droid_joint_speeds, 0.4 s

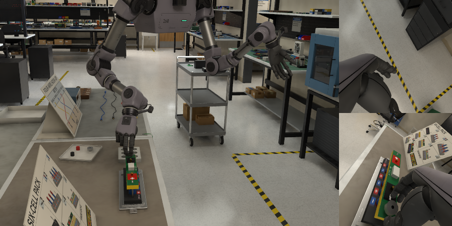R joints -27 20 102 -18 -56 69, 297 -448 112, -2 -1 -100, 65 -76 -1, 37, tips 15 21 124, 23 72 125, 5 72 125, -11 41 62, -27 38 58. L joints 17 0 114 -20 -106 141, 526 349 388, 81 -4 -59, 45 -61 66, 96, tips 15 12 123, 26 -105 124, 5 -106 125, -16 -106 122, -40 -102 103. Torso joints 766. Base. Camera 1371 -1272 672, -69 67 -29, 69 72 2

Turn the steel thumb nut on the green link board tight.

[-0.28, 0.65, 0.07, 1.56, 0.98, -2.11, 0.63, 0.001, 0.003, 0.000, 0.000, 0.000, 0.000, 0.000, 0.000, 0.000, 0.000, -0.001, 0.003, 0.000, 0.000, 0.004, 0.00, 0.00, 0.00, 0.00, 0.00, 0.00, 0.00, 0.000, 0.000, 0.000, 0.000, 0.000, 0.000, 0.000, 0.000, 0.000, 0.000, 0.000, 0.000, 0.000, 0.000, 0.000, 0.000, 0.000, 0.000, 0.000]
